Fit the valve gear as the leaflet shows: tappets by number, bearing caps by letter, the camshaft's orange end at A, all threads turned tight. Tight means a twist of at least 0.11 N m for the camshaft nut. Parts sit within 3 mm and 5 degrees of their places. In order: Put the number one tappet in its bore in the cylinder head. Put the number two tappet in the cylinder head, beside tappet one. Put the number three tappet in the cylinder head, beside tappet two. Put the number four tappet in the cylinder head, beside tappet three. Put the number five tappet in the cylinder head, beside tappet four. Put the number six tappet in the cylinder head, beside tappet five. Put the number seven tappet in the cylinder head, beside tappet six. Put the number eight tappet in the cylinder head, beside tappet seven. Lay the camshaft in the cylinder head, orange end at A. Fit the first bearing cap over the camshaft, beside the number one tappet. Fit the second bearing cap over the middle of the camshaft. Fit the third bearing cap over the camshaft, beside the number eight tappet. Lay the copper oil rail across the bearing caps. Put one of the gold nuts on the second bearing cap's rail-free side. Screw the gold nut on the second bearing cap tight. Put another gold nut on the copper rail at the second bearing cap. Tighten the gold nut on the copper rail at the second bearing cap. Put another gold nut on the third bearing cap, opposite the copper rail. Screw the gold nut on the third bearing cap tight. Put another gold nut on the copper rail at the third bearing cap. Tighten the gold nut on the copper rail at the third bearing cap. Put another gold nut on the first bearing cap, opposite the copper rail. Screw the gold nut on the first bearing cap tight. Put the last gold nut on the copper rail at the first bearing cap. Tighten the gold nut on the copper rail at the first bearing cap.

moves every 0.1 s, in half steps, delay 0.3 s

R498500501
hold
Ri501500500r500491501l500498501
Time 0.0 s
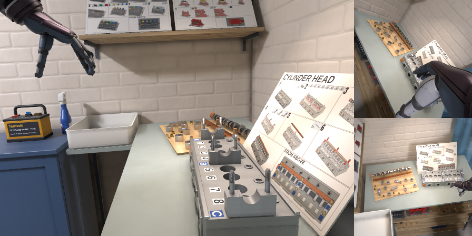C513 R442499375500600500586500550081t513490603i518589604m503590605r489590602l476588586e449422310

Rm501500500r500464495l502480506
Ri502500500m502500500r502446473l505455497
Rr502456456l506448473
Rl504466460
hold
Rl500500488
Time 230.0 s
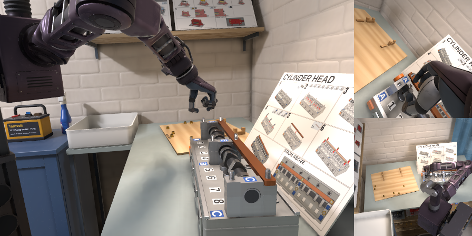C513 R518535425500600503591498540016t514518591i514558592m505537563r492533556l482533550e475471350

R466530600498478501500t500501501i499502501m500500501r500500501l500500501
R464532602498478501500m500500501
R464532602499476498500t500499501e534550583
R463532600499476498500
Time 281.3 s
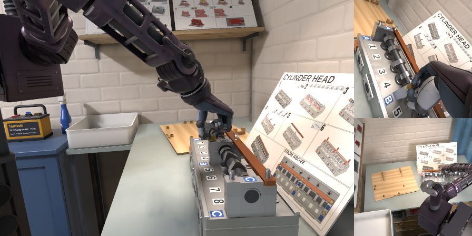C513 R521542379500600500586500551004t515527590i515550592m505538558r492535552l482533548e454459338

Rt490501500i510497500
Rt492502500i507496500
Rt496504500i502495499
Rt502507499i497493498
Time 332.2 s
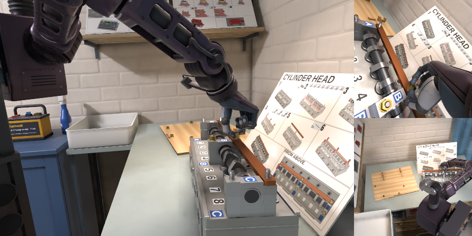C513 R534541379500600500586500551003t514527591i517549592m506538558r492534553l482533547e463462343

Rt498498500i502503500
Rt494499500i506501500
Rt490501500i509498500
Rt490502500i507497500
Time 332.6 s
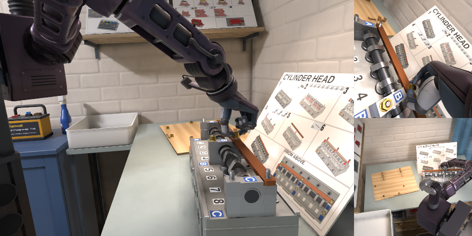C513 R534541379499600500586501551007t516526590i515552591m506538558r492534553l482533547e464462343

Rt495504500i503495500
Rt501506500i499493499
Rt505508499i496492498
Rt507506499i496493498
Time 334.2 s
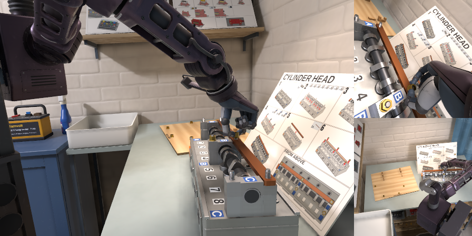C513 R534541379500600500586500551003t514527591i516549592m506538558r492534553l482533547e464462343

R500500503t495499500i504502500
Rt492500500i508499500
Rt490502500i509496500
Rt493503500i505496500
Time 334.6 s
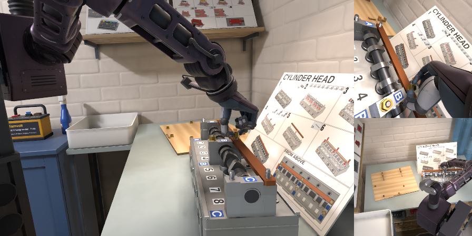C513 R534541379500600500586500551008t515525590i515553592m506538558r492534553l482533547e464462343

Rt499505499i501494499
Rt504507499i497492498
Rt506508498i495492497
Rt506505499
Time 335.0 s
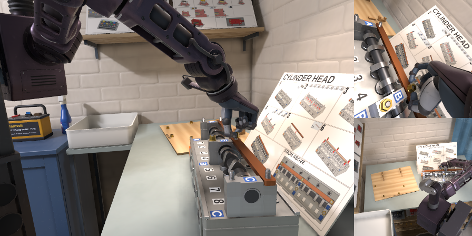C513 R534541379500600500586500551005t505526590i524550592m506538558r492534553l482533547e464462343

hold
Rt506505498
Rt506505498i496495497
Rt507505497
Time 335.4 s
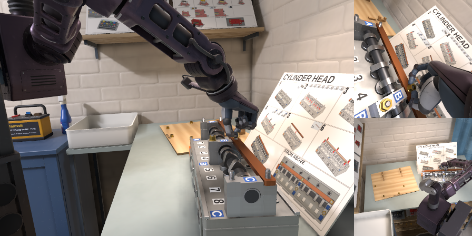C513 R534541379500600500586500551000t507529590i522547592m506538558r492534553l482533547e464462343

Ri496495497
Rt506506496
Rt505507497i498494497
hold
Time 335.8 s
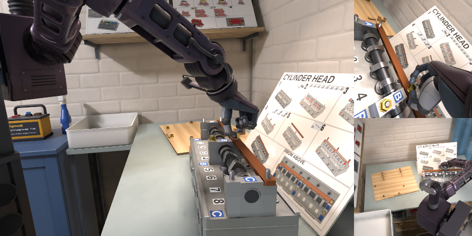C513 R534541379500600500586500551002t510528591i519548592m506538558r492534553l482533547e464462343

Rt502499499i498501499
Rt502497499i499504499
Rt501497499i500505499
Rt498498500i503503500
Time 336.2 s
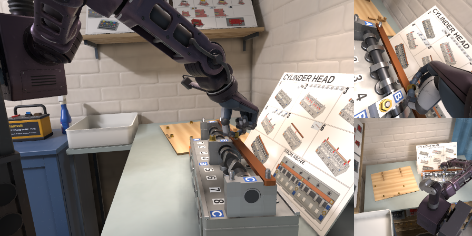C513 R534541379500600500586500551003t514527590i516549592m506538558r492534553l482533547e464462343

Rt493500500i507500500
Rt490501500i509497500
Rt491502500
Rt496504500i502495500
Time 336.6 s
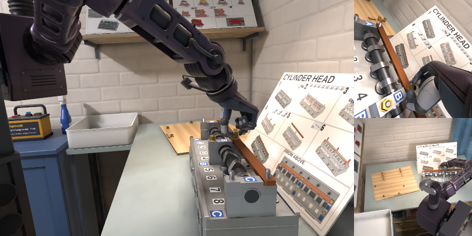C513 R534542379500600500586500551008t515525589i516553591m506538558r492534553l482533547e464462343

Rt502507500i498493499
Rt505509499i495492498
Rt506506499
hold
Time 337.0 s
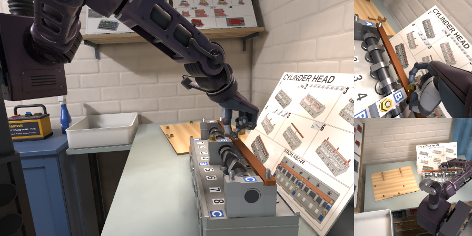C513 R534541379500600500586500551005t505526590i524550592m506538558r492534553l482533547e464462343

Rt506505498i497495497
Rt506505497i497495496
Rt506505497i496495497
Rt507505497
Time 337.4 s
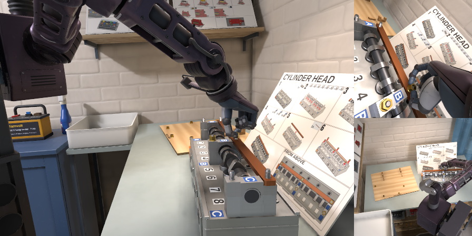C513 R534541379500600500586500551000t507529591i522547592m506538558r492534553l482533547e464462343

Ri496495497
Rt505506496
Rt504507497
Rt502500499i499500499
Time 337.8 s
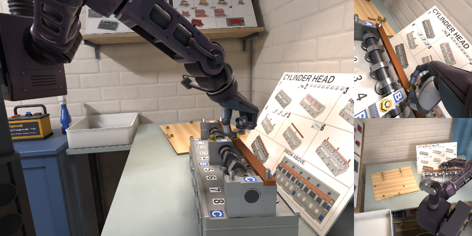C513 R534541379500600500586500551003t511527591i519548592m506538558r492534553l482533547e464462343

Rt501498499i498503499
Rt501497499i499505499
Rt499498500i501504500
Rt495499500i505501500
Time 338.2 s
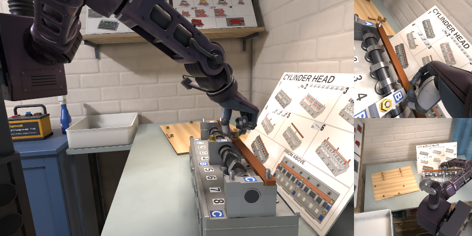C513 R534542379500600500586500551004t515527590i516549592m506538558r492534553l482533547e464462343

Rt491501500i508498500
Rt490502500i508497500
Rt494503500i504496500
Rt500505500i500494499
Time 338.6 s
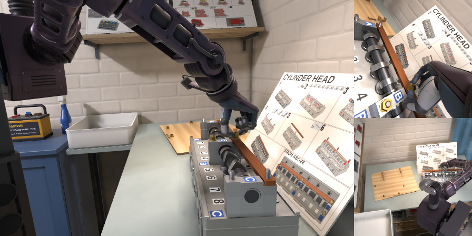C513 R534541379500600500586500551008t514525590i517553592m506538558r492534553l482533547e464462343

Rt504508499i496492498
Rt506508498i496492497
Rt506505499
Rt506505498i496495497
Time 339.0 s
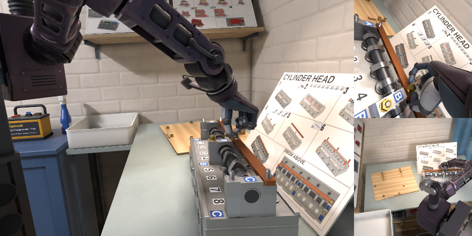C513 R534541379500600500586500551003t505528590i524549592m506538558r492534553l482533547e464462343

Rt506505498
Rt506505497
Rt506505497i496495497
Rt506506497
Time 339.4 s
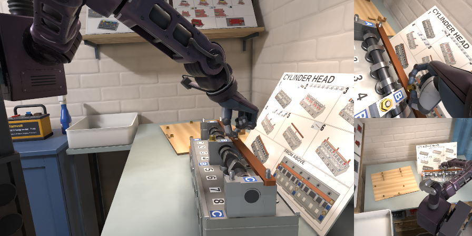C513 R534541379500600500586500551001t508529591i522547592m506538558r492534553l482533547e464462343

Rt506506497i497495497
hold
hold
Rt501499499i499502499
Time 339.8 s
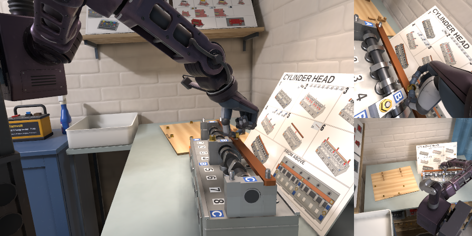C513 R534541379500600500586500551003t513527591i517548592m506538558r492534553l482533547e464462343

Rt501497499i499505499
Rt500497499
Rt497498500i503503500
Rt492500500i507499500
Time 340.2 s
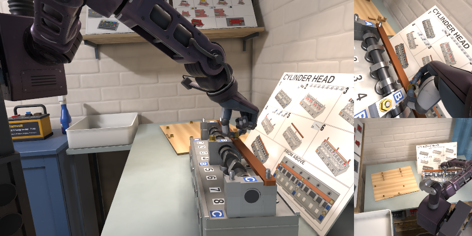C513 R534542379500600500586500551005t515527590i516550592m506538558r492534553l482533547e464462343

Rt490502500i509497500
Rt492503500i506496500
Rt497505500i501495500
Rt503507499i497493498
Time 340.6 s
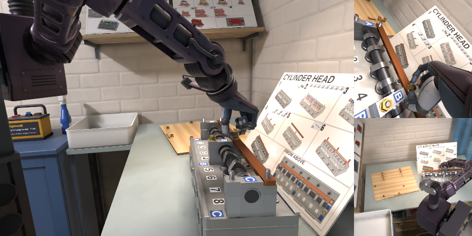C513 R534541379500600500586500551008t511525590i520553592m506538558r492534553l482533547e464462343

Rt505508498i495492497
Rt506506499
hold
Rt507505498
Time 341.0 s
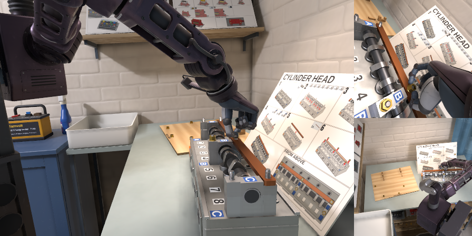C513 R534542379500600500586500551000t506529590i523547591m506538558r492534553l482533547e464462343

Ri497495497
Rt507505497i496495497
Rt507505497i496495497
Ri496494497
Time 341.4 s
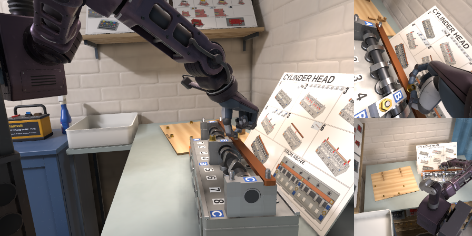C513 R534541379500600500586500551001t508529591i522547592m506538558r492534553l482533547e464462343

Rt506506497
Ri499494497
Rt502499499i499501499
Rt501498499i499504499
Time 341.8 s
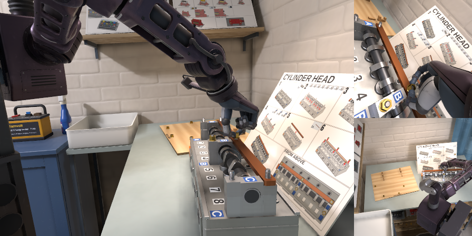C513 R534541379500600500586500551003t513527591i517549592m506538558r492534553l482533547e464462343

Rt501497499i499505499
Rt498498500i502503500
Rt494499500i506501500
Rt491501500i509498500
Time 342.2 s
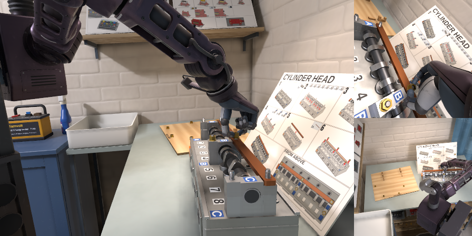C513 R534542379499600500586500551006t515526590i515551592m506538558r492534553l482533547e464462343

Rt491502500i508497500
Rt495504500i503495500
Rt501506499i499493499
Rt505508499i495491498
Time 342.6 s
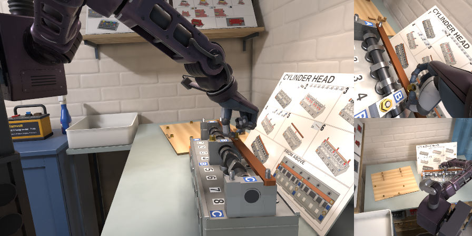C513 R534542379500600500586500551007t509525590i522552592m506538558r492534553l482533547e464462343

Rt506506499
Ri496495498
Rt506505498
hold
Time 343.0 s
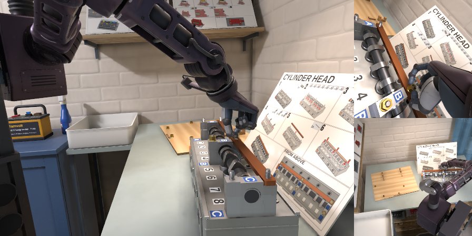C513 R534541379500600500586500551000t507529590i523546592m506538558r492534553l482533547e464462343

Rt506505497i496495496
Rt506506496
Rt506506496
Rt506506497i498494497
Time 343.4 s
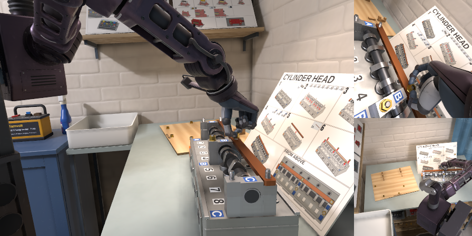C513 R534541379500600500586500551002t509528591i521547593m506538558r492534553l482533547e464462343

hold
Rt502500500i498500500
Rt501499499i499503499
Rt500497499i499505499
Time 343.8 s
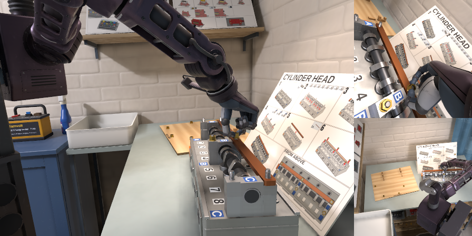C513 R534542379500600500586500551003t514527590i516549592m506538558r492534553l482533547e464462343

Rt499498499i501504499
Rt495499500i504502500
Rt492500500i508499500
Rt490502500i508497500
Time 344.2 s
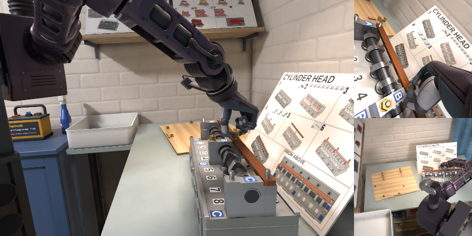C513 R534542379500600500586500551007t515525590i515552592m506538558r492534553l482533547e464462343

Rt493503500i505496500
Rt499505500i501494499
Rt504507499i497492498
Rt506508498i495492497
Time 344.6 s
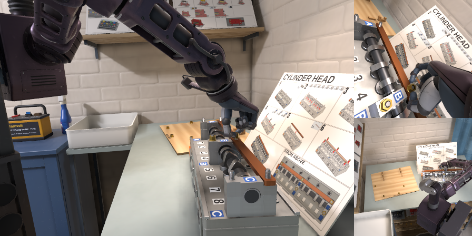C513 R534541379500600500586500551006t506526590i523551592m506538558r492534553l482533547e464462343

Rt506505499
hold
Rt506505498i497495497
Rt506505497i497495497
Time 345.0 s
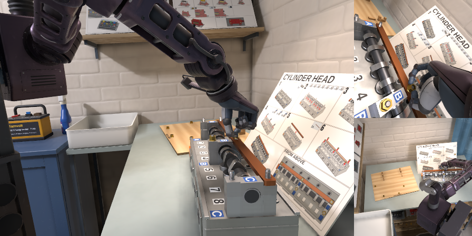C513 R534541379500600500586500551000t506529590i522547591m506538558r492534553l482533547e464462343

Rt507505497i497495497
Ri497495497
Rt506506497i497494497
Rt505507497i497494497
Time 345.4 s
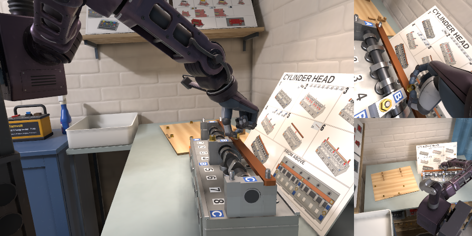C513 R534541379500600500586500551002t509528591i520548592m506538558r492534553l482533547e464462343

hold
Rt502499499i499501499
Rt501497499i499504499
Ri500505499
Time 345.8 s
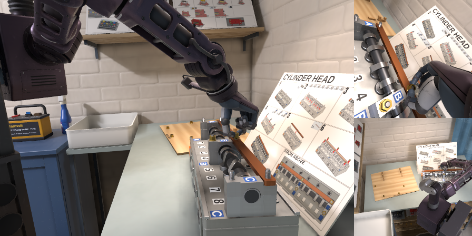C513 R534541379500600500586500551003t514527591i516549592m506538558r492534553l482533547e464462343

R498500504t497498500i503503500
Rt493500500i507500500
Rt490501500i509497500
Rt491502500
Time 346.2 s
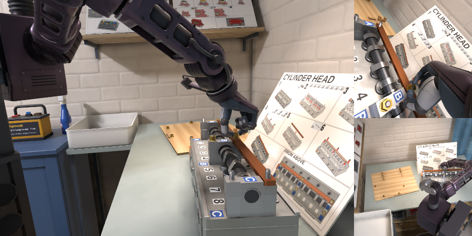C513 R534542379500600500586500551008t515525590i515553591m506538558r492534553l482533547e464462343

Rt496504500i502495500
Rt502507499i498493499
Rt506509499i496492498
Rt507506499i496494498
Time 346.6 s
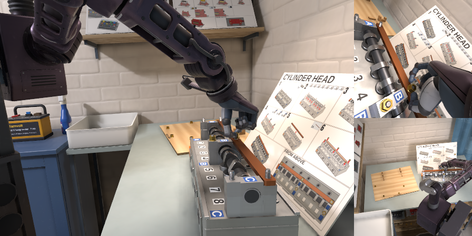C513 R534542379500600500586500551006t505526590i524550591m506538558r492534553l482533547e464462343

hold
Ri496495497
Rt506505497
Rt506505497i496495497
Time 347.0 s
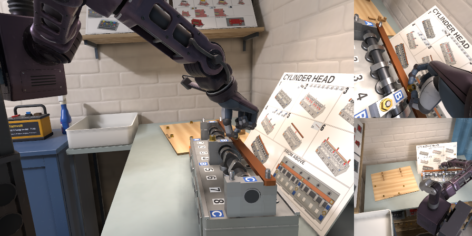C513 R534541379500600500586500551000t507530591i522546592m506538558r492534553l482533547e464462343

Rt507505497
Rt507506497i497495497
Rt506506497i497495497
Rt505507497
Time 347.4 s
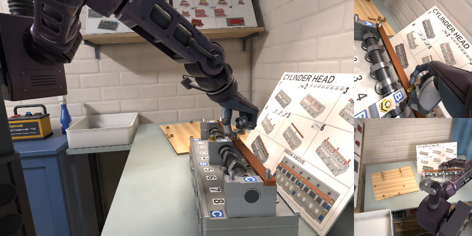C513 R534541379500600500586500551002t510528591i520548592m506538558r492534553l482533547e464462343

Rt502500499i498501499
Rt501498499i499503499
Rt501497499i499505499
Rt499498500i501504500
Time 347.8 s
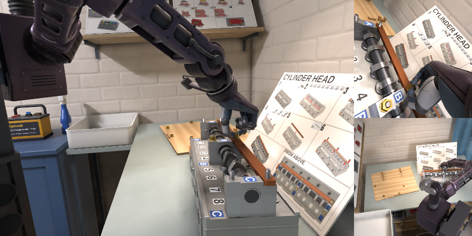C513 R534542379500600500586500551003t515527591i515549592m506538558r492534553l482533547e464462343

Rt495499500i505501500
Rt491501500i509498500
Rt490502500i508496500
Rt494503500i504496500
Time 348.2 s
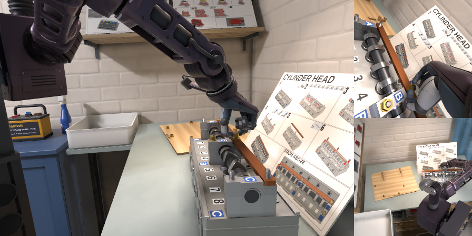C513 R534542379500600500586500551008t515525590i515554592m506538558r492534553l482533547e464462343

Rt500505499i500494499
Rt505508499i497492498
Rt506508498i496492497
Rt506505499
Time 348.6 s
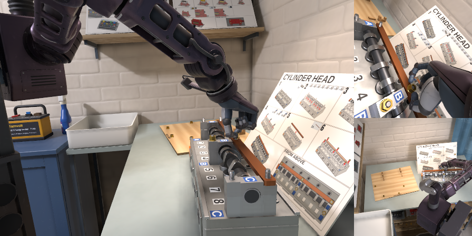C513 R534542379500600500586500551004t505527590i524550592m506538558r492534553l482533547e464462343

Ri496495497
Rt507504498i496496497
hold
Rt507505497i496495497
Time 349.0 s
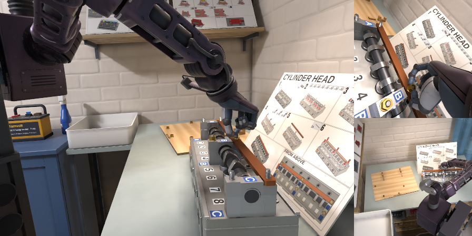C513 R534541379500600500586500551000t507530590i523546592m506538558r492534553l482533547e464462343

Rt507506497i496495497
hold
Rt505507497
hold
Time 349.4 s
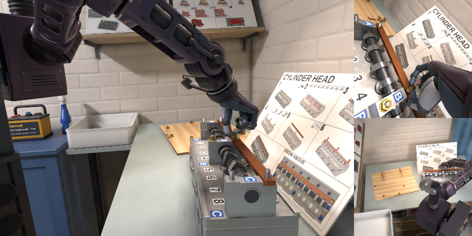C513 R534542379500600500586500551003t511528591i519548592m506538558r492534553l482533547e464462343

Rt502499499i499502499
Rt501497499i498505499
Ri499505499
Rt497498500i503503500
